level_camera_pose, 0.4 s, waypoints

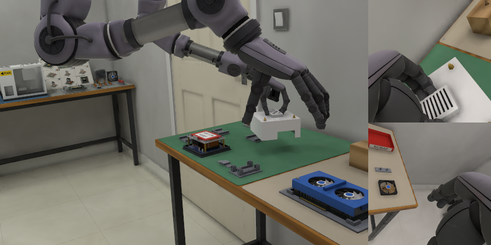R 153 172 625, 0 100 0, 96 0 -29, 96, tips 15 -12 123, 26 105 124, 5 106 125, -16 106 122, -40 102 103. L 287 331 1291, -1 100 -1, -99 -1 -12, 34, tips 14 -24 124, 23 -72 125, 5 -72 125, -12 -41 57, -27 -38 53. Base. Camera 475, -2 26 96, 100 7 0
R538543406500600500596500471096t500500500i500500500m500500500r500500500l500500500 L572583573499600499401499488034t500500500i500500500m500500500r500500500l500500500 B500500500

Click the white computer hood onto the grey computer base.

L552579578500600499428499430019t505459483i498521494m500520492l500499498
